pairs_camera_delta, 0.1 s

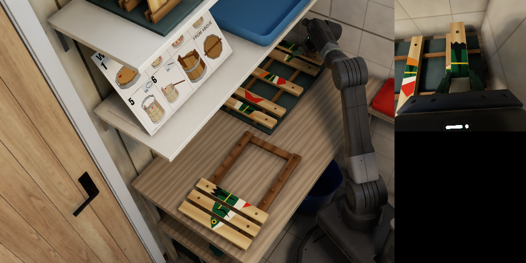R 451 -366 2089, -39 17 90, 62 -68 40, 42. Base. Camera 1604, -14 -59 -80

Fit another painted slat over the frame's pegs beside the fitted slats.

position x=-23 y=+45 z=-33 rotation rx=-1.5 ry=+0.2 rz=-0.5 grip=-10
